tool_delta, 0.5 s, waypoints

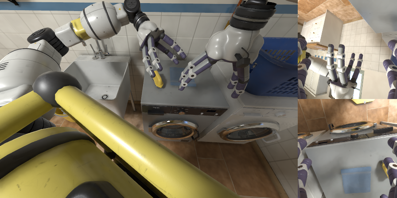R 275 327 342, 0 100 0, -98 0 20, 202, tips 29 -117 235, 29 116 235, -29 116 235, -29 -116 235. L 108 299 485, 57 54 -62, 67 14 73, 202, tips 29 117 235, 29 -117 235, -29 -117 235, -29 117 235. Camera 1397, 0 78 63, 100 0 0

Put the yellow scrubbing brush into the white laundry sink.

R500500500500500500500 L544524495505549536500t500500500i500500500m500500500r500500500
